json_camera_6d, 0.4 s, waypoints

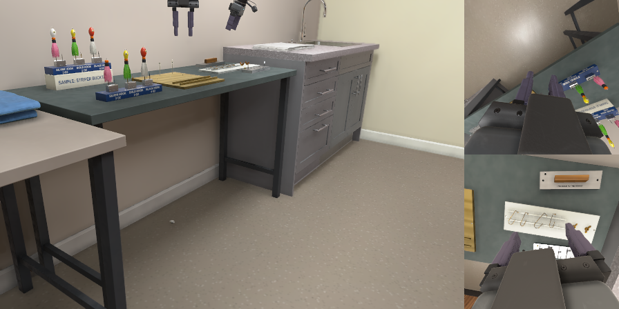R -4 -679 1976, -36 84 41, 27 -33 91, 94. L -156 -390 1180, -3 93 35, -98 3 -18, 34. Base. Camera 1099, 3 -94 -35
{"right": {"position": [-0.004, -0.679, 1.976], "rotation": [-0.894, -0.436, 0.105, 0.266, -0.329, 0.906], "gripper": 0.094}, "left": {"position": [-0.156, -0.390, 1.180], "rotation": [0.175, 0.355, -0.918, -0.984, 0.030, -0.176], "gripper": 0.034}, "base": [0.000, 0.000, 0.000]}

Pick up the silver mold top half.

{"right": {"position": [-0.003, -0.678, 1.975], "rotation": [-0.894, -0.436, 0.105, 0.266, -0.328, 0.906], "gripper": 0.094}, "left": {"position": [-0.155, -0.390, 1.179], "rotation": [0.175, 0.354, -0.919, -0.984, 0.031, -0.176], "gripper": 0.034}, "base": [0.016, -0.003, 0.016]}
